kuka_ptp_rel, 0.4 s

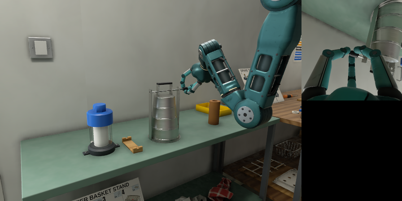R joints 28 4 141 -39 -100 -91, 402 -244 213, 65 -31 -70, 51 86 8, 13, tips 0 -13 152, 13 8 152, -14 8 151. Torso joints 740. Base. Camera 162 677 363, 41 -89 -22, -91 -42 0

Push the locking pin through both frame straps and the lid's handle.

PTP_REL {A1 -1.26, A2 0.10, A3 -0.22, A4 -0.91, A5 -0.37, A6 0.65}
GRIP(0.0)
SET_index({index_x -0.9, index_y -1.0, index_z 0.0})
